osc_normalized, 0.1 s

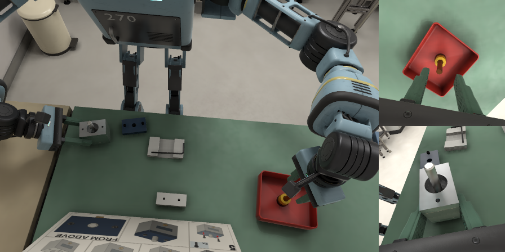R 451 -106 31, -19 80 -57, 97 24 0, 48. L 591 450 127, 2 0 -100, -96 -29 -2, 42. Base. Camera 768 176 740, -46 1 -89, -7 100 5

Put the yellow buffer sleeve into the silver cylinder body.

[0.000, 0.000, 0.000, 0.000, 0.000, 0.000, 0.31, 0.004, 0.009, -0.020, 0.013, 0.009, -0.028, 0.24, 0.000, 0.000, 0.000]
